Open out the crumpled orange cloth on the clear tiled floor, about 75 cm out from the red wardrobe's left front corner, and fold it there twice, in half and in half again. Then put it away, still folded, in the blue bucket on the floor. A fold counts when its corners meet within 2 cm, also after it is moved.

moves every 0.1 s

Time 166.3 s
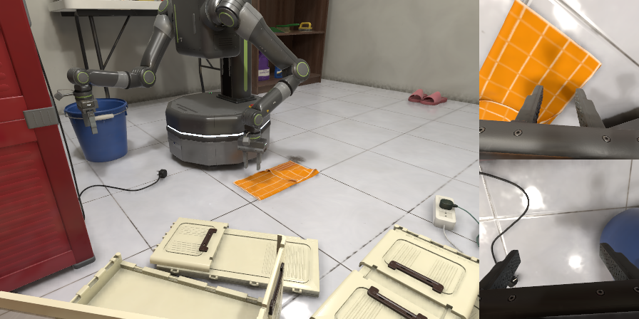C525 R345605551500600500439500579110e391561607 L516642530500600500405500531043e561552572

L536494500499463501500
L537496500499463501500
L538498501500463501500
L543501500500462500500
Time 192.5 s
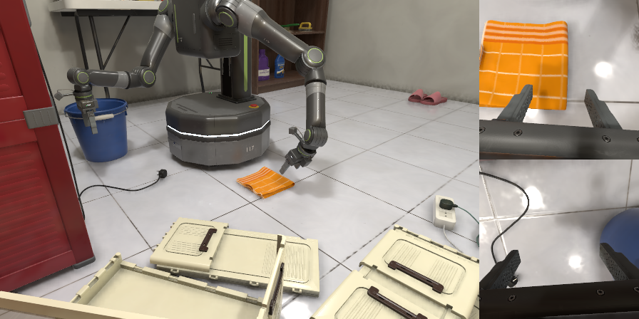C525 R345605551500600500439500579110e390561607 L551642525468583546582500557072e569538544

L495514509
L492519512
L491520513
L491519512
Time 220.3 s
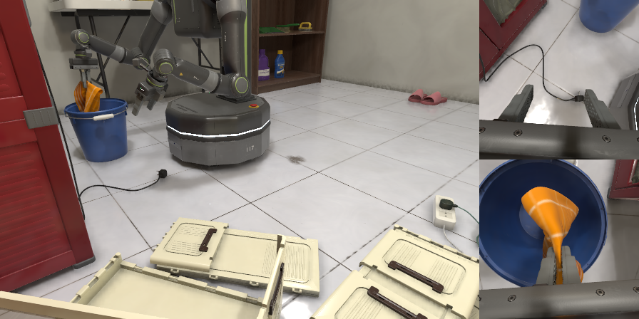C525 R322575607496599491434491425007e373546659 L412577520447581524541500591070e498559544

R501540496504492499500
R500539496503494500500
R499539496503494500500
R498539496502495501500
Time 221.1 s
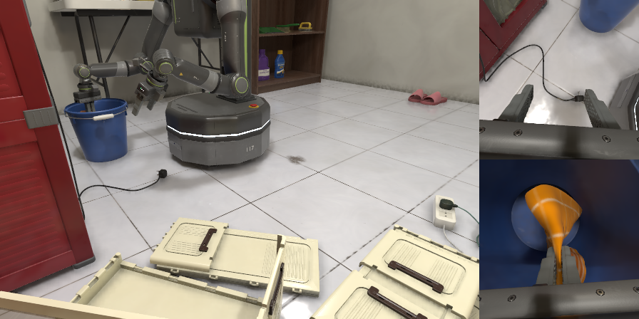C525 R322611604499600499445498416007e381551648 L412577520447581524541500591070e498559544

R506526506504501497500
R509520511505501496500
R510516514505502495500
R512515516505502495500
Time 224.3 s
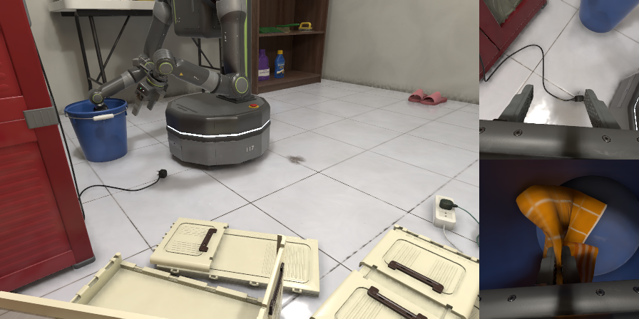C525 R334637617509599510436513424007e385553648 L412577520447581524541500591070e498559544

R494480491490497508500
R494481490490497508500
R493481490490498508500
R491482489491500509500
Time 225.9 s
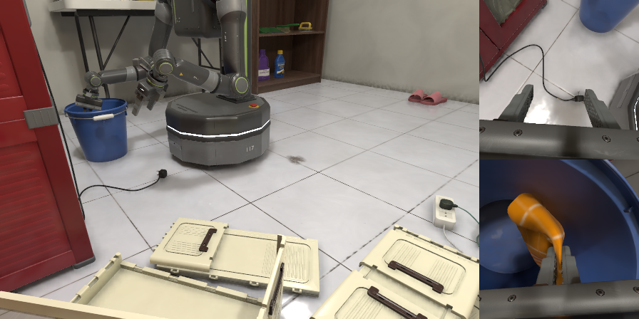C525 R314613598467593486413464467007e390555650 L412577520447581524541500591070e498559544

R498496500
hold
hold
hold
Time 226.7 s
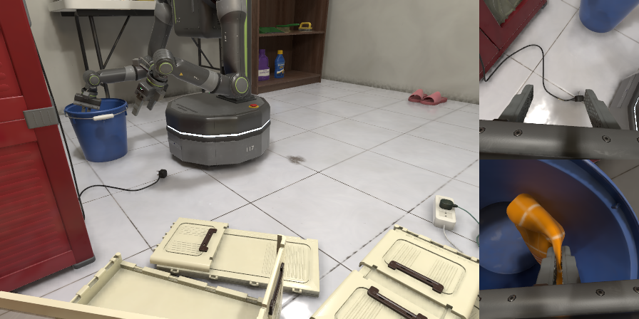C525 R313613598467593487412464469007e389555649 L412577520447581524541500591070e498559544

hold
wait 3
R499501501501492502500
R498503502502483503500
R498503504502479503500
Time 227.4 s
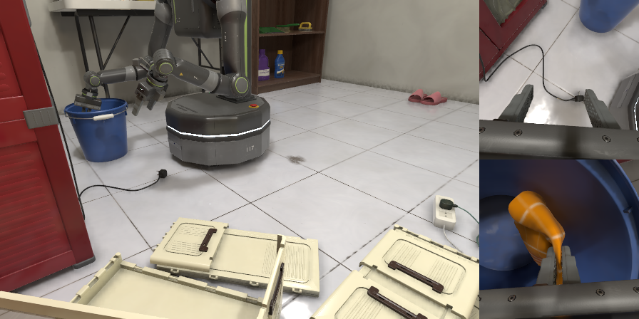C525 R313614598467593483420463454007e389555651 L412577520447581524541500591070e498559544

R498502504502478504500
R498503503502477504500
R498505503502478504500
R500509504502483503500
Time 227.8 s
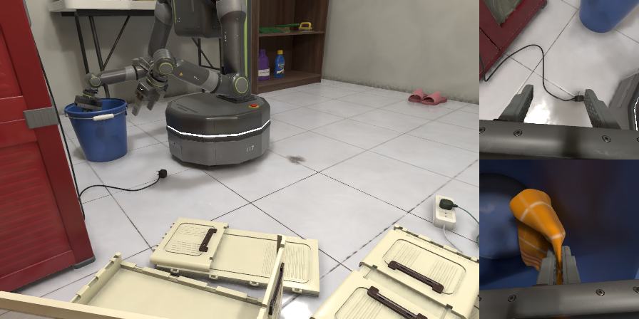C525 R312616600469592475441461430007e388554655 L412577520447581524541500591070e498559544

R503513505502489502500
R507513507503494500500
R512511509504496497500
R514508510505497496500
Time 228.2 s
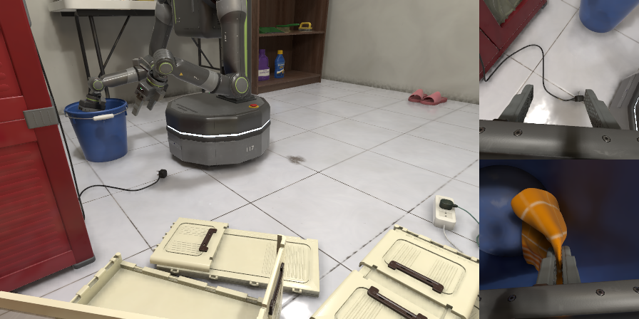C525 R315622603473593477447466423007e389555656 L412577520447581524541500591070e498559544

R515507511505498495500
R515506512505498495500
R515506512505498495500
R515507511506499494500
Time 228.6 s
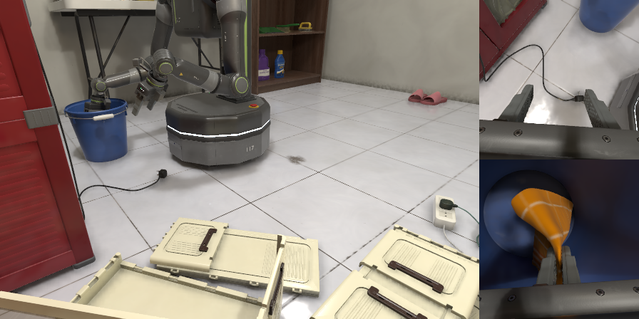C525 R321624608479596483447474419007e391556657 L412577520447581524541500591070e498559544

R515508510507499493500
R514509510508500492500
R514509510508501492500
R514509509508501492500
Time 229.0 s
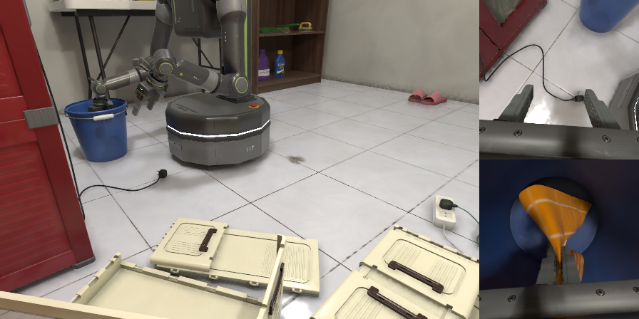C525 R328629612490599494445489417007e391556655 L412577520447581524541500591070e498559544

R515509510509501492500
R515510510509501492500
R514511509509501492500
R513511508509501492500
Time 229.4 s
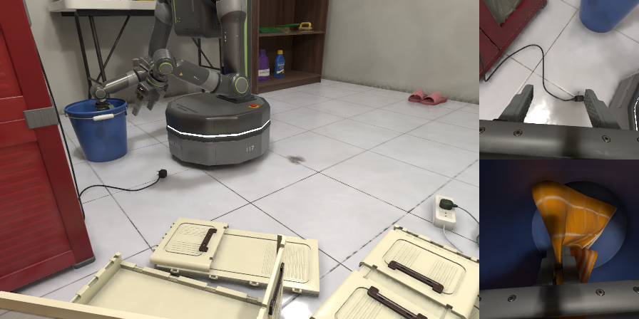C525 R335634617504600508443509418007e390555651 L412577520447581524541500591070e498559544

R513511508508501492500
R512511508508501493500
R511510507508501494500
R507505504
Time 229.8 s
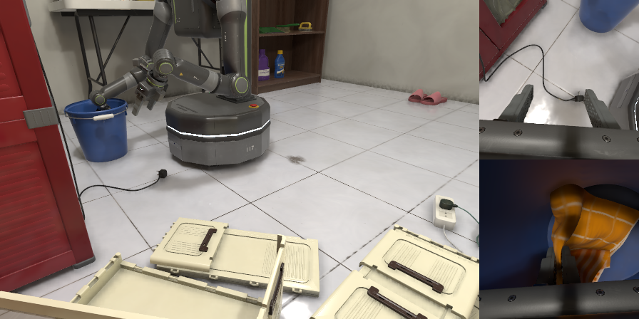C525 R339639620514597519443524421007e386553646 L412577520447581524541500591070e498559544

R503501501
hold
hold
hold
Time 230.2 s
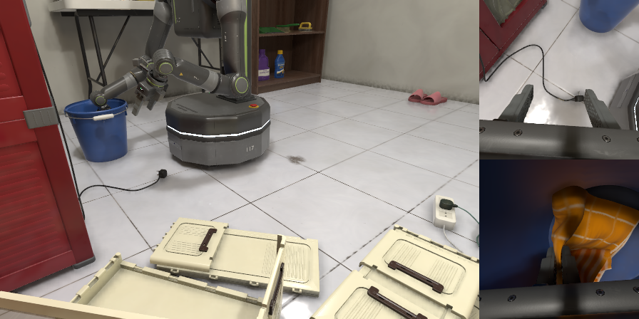C525 R340639620514597519443524421007e387553645 L412577520447581524541500591070e498559544

hold
hold
R496494501502506505500
R493488503504512510500
R492486504506514513500
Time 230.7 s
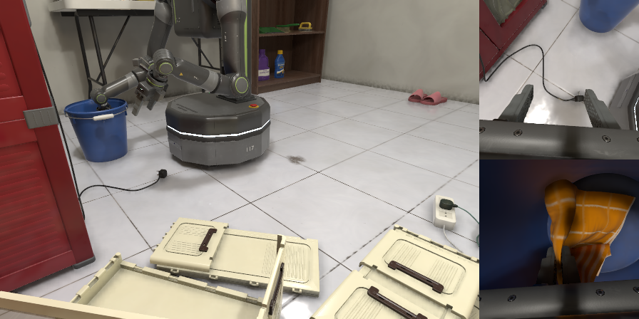C525 R338636621506597522433520429007e389554647 L412577520447581524541500591070e498559544

R492486504507515514500
R492486503508516513500
R493488503508514511500
R495492502505509507500
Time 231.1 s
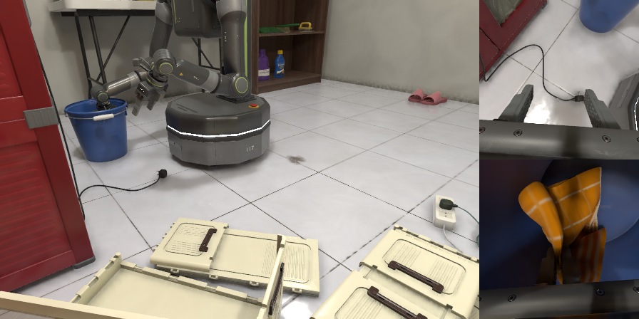C525 R334631622495595532417513447007e393556646 L412577520447581524541500591070e498559544

hold
hold
hold
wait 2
R494496497497501506500
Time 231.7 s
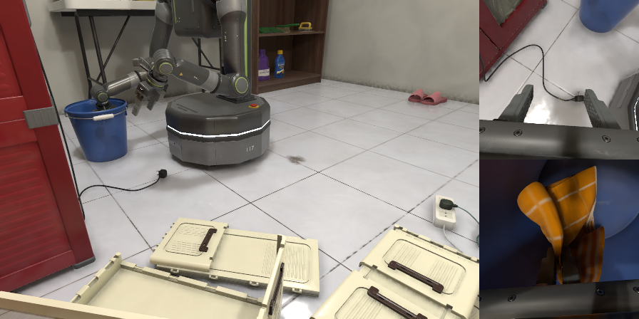C525 R334631622493594532416512448007e393556645 L412577520447581524541500591070e498559544

R488493494495501513500
R486492492495500515500
R486492491494500515500
R485493491494501514500
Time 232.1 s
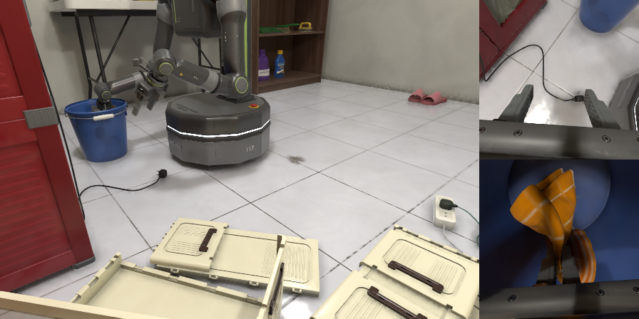C525 R327627618473593524415489448007e398557648 L412577520447581524541500591070e498559544

R485494491495501513500
R484495490495501511500
R484496489495501510500
R484496489496501509500
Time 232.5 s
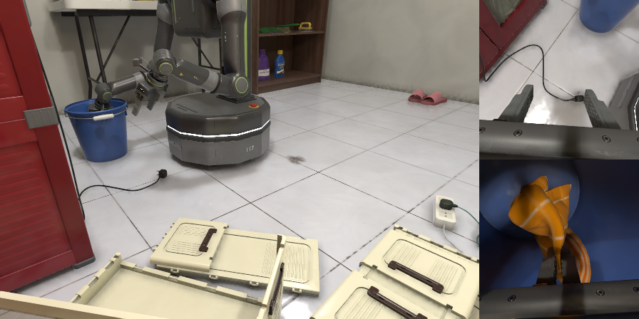C525 R320626614459589518417472451007e399558647 L412577520447581524541500591070e498559544

R485496489496501509500
R486497490496500508500
R488497491496500507500
R492497494497501505500
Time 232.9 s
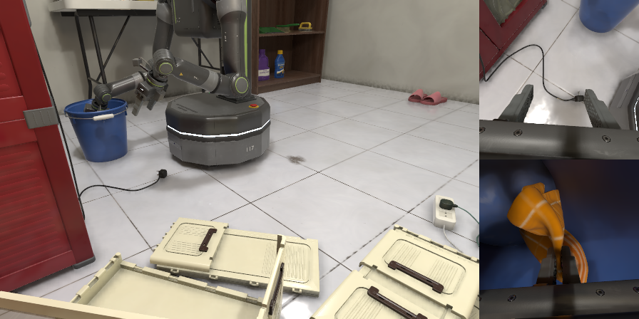C525 R315625610450586514420462453007e397557645 L412577520447581524541500591070e498559544

hold
hold
hold
hold
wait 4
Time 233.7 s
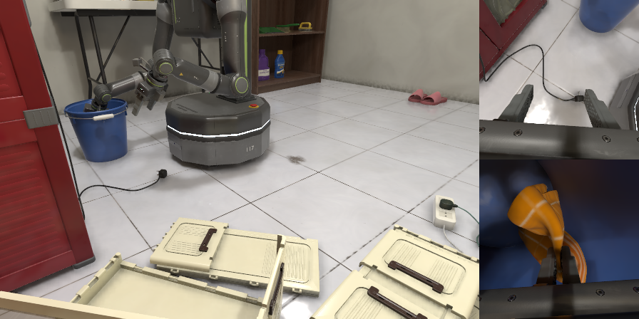C525 R314625609449585514421460454007e397557645 L412577520447581524541500591070e498559544

R507501503499499497500
R514503506499498494500
R516504507499499493500
R516504507499499492500
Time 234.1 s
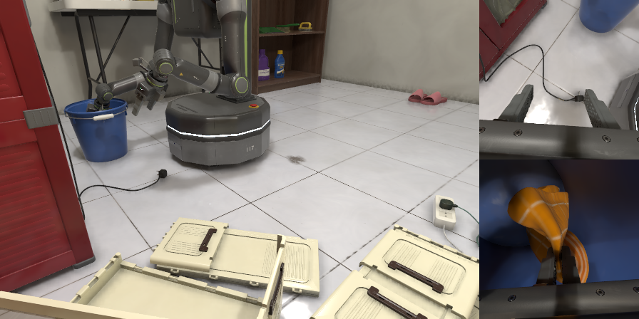C525 R319626611455589512419466453007e399558647 L412577520447581524541500591070e498559544

R516504507498499491500
R517505507499499491500
R517505507500498489500
R516506506500498487500
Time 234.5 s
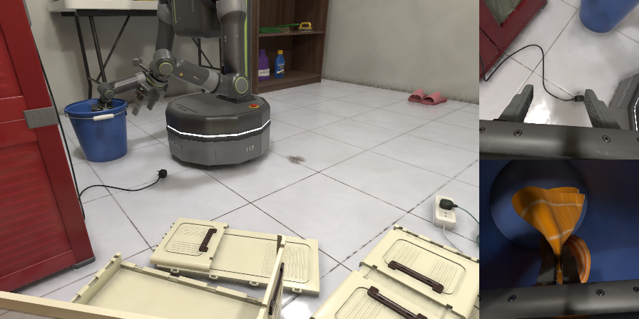C525 R326628614469594510416477451007e400558651 L412577520447581524541500591070e498559544

R515508506501499485500
R515509505502499484500
R515510505502499483500
R515511505503498483500
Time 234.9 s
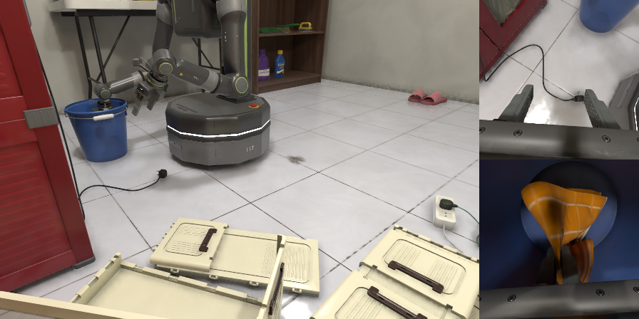C525 R332632616488599512414496450007e394557651 L412577520447581524541500591070e498559544

R513511505503498485500
R512511505503498486500
R512512505503498487500
R510510504503498488500
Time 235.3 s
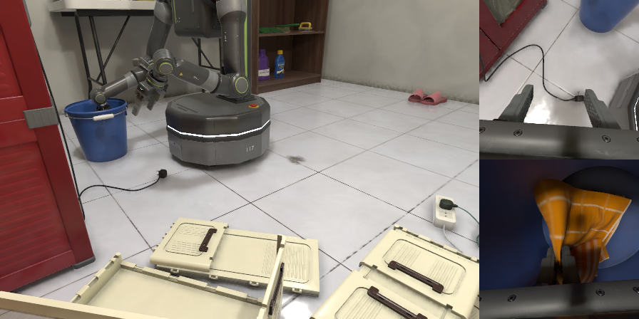C525 R339638619512598517417519447007e387553646 L412577520447581524541500591070e498559544

R506506502502499493500
hold
R501499500
R500499500500500499500
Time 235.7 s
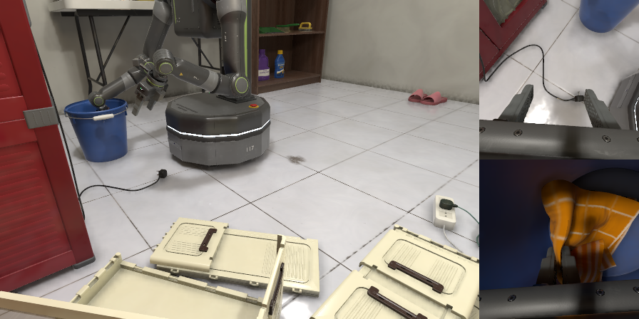C525 R340640619518597518419525447007e384552644 L412577520447581524541500591070e498559544

hold
hold
hold
R501499501
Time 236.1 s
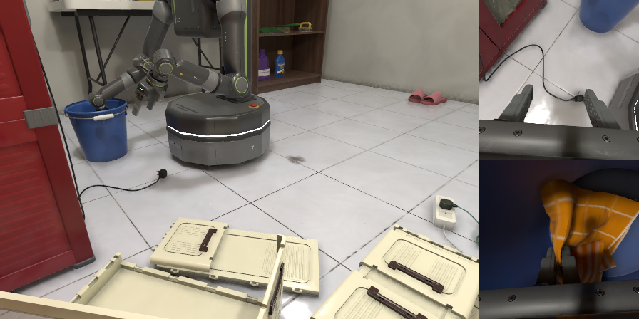C525 R340640619519597518419526447007e383552643 L412577520447581524541500591070e498559544

hold
R500499500501499500535
hold
R501499500500500500500
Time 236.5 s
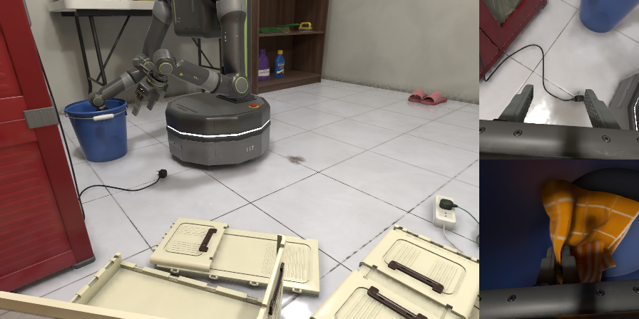C525 R340640619518596519420526446007e383552643 L412577520447581524541500591070e498559544

hold
hold
hold
hold
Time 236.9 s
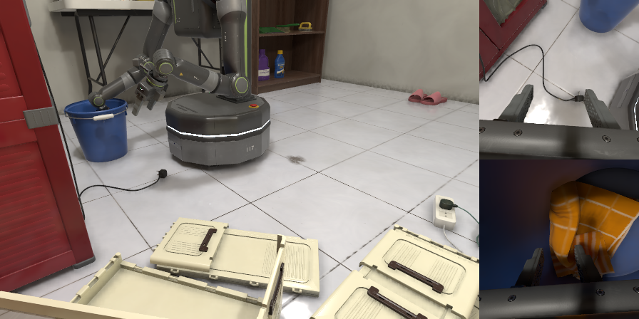C525 R340640619518596519420526446042e384552644 L412577520447581524541500591070e498559544

hold
hold
R500499500
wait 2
R500497500
R501489499501501502500
R502480499501501503500
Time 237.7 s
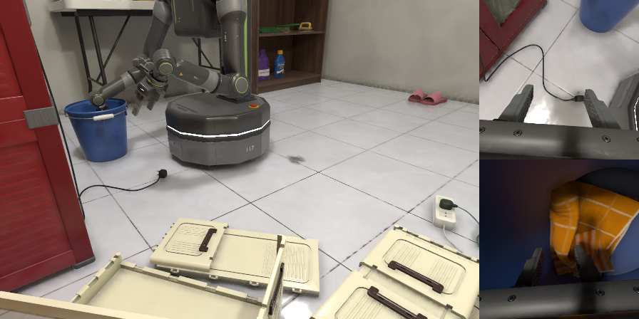C525 R340638619518597519419525447042e385552645 L412577520447581524541500591070e498559544

R502474498502502504500
R498473497502502505500
R491474496503499509500
R485476496503497513500
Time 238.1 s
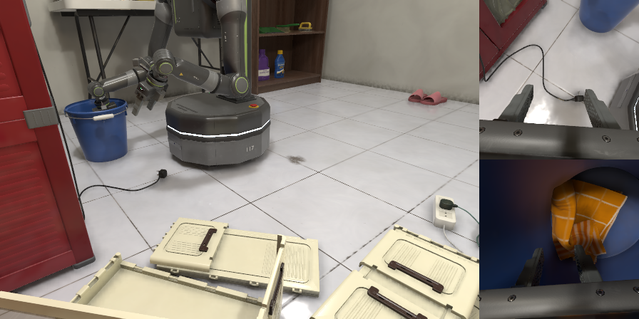C525 R339627618509597522416519449042e391555648 L412577520447581524541500591070e498559544

R482478496503497514500
R480479495503497514500
R480482495503497513500
R484485497503497511500
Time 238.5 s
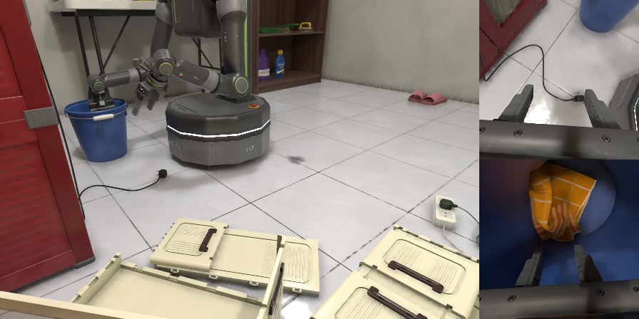C525 R330618616487596526416504445042e394556646 L412577520447581524541500591070e498559544

R491491498
R497497499500500502500
R499499500500500501500
hold
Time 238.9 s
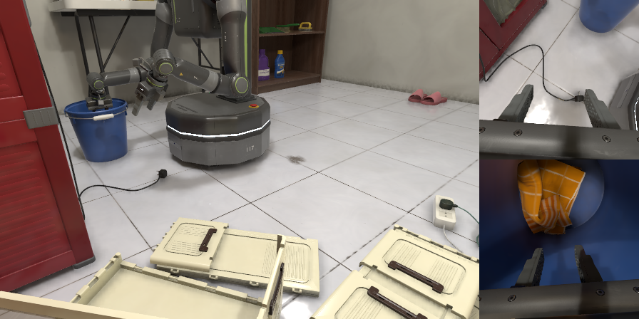C525 R328616615482594527417500444042e394556646 L412577520447581524541500591070e498559544

hold
R501500500 L500500500
R501505500e499505500 L500505500e499505500
R500513500e499513500 L500513501e499514500
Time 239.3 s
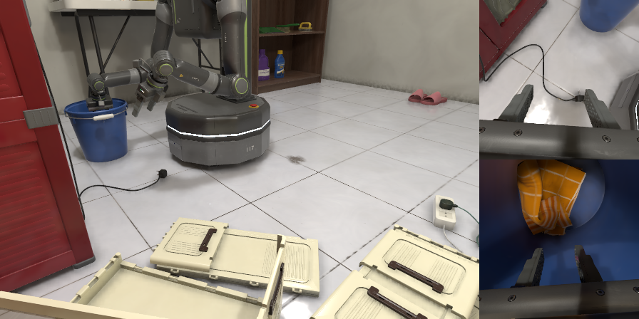C525 R328617615482594527417500444042e395557646 L412579520447581524541500591070e498560544

R500520500e499519499 L500520501e499520500
R500522501e499521499 L500522500e499521500
R500520500e499520500 L501520500e500521500
R500515500e499519500 L501515500e499519499
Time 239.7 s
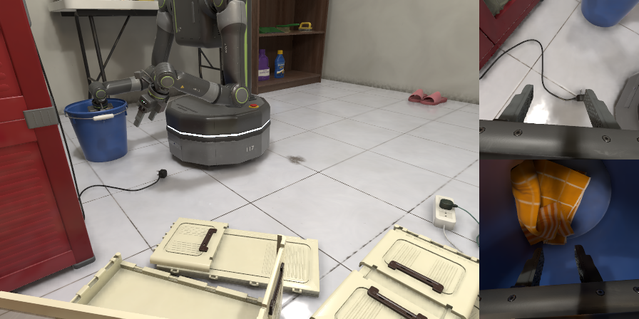C525 R328627615482594528417500444042e394566645 L412589520447581524541500591070e498569544

R500507500 L500507500
hold
hold
hold
hold
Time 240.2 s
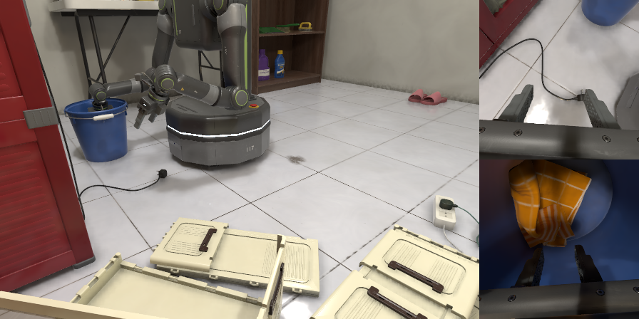C525 R328628615482594528417500444042e394568646 L412589520447581524541500591070e497571544

R493505502
R486512504501500501500
R481516506502500502500
R480516506502500502500
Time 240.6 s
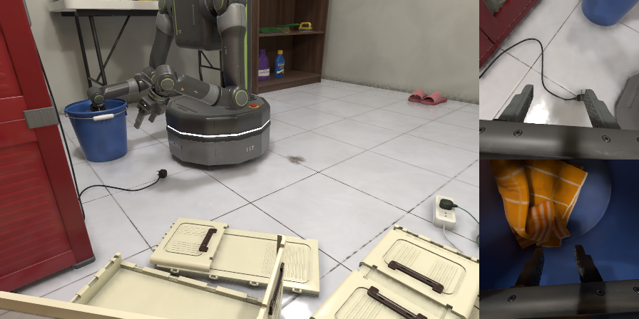C525 R323633617480594529417500444042e390567644 L412590520447581524541500591070e497571544

R481515505502501501500
R484513505501501501500
R491507503
hold
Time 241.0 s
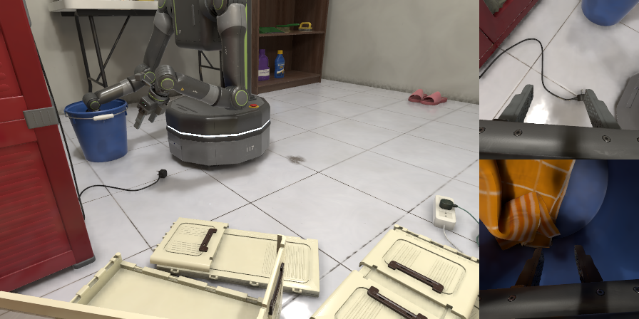C525 R316639619480593531417500445042e383563642 L412590520447581524541500591070e497571544

hold
R500499500
R500500501500499500491
R499507502501497499500
R499516504501494498500
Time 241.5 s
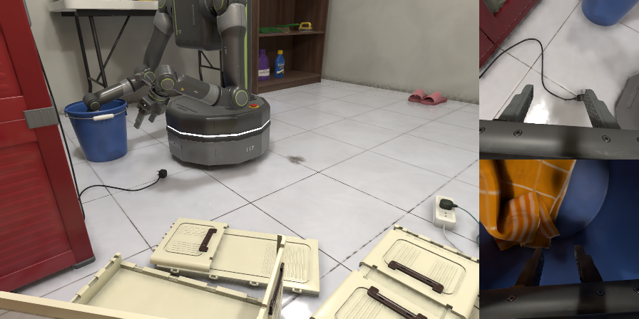C525 R316639619479593531417500444042e383563641 L412590520447581524541500591070e497571544

R499520505501492497500
R499521505501492497500
R501518504501493498500
R503515503501495499500
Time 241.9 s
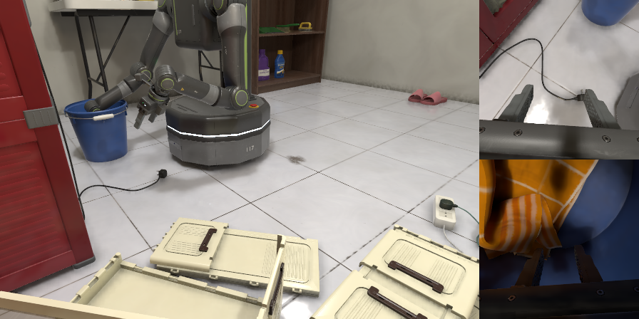C525 R315649621480593531425505434038e379561638 L412590520447581524541500591070e497571544

R504513502501497499500
R504510501501498499500
R504508501
R502505500
